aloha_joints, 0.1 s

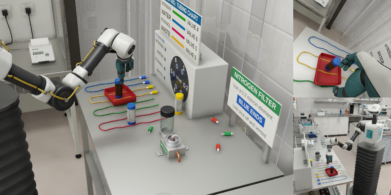R joints 40 4 86 30 -98 -38, 584 -175 134, 0 0 -100, 67 74 0, 50, tips 15 14 124, 24 79 125, 7 79 125, -10 40 64, -22 40 58. Torso joints 447. Base. Camera -371 -1217 865, 63 59 -51, 68 -73 0
[0.690, 0.063, 1.498, 0.525, -1.707, -0.664, 0.52, 0.015, 0.014, 0.124, 0.024, 0.079, 0.125, 0.007, 0.079, 0.125, -0.010, 0.040, 0.064, -0.022, 0.040, 0.058, 0.447, 0.000, 0.000, 0.000]

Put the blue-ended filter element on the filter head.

[0.619, 0.203, 1.607, 0.672, -1.739, -0.634, 0.52, 0.015, 0.014, 0.124, 0.024, 0.079, 0.125, 0.006, 0.079, 0.125, -0.010, 0.040, 0.065, -0.021, 0.040, 0.059, 0.447, 0.000, 0.000, 0.000]
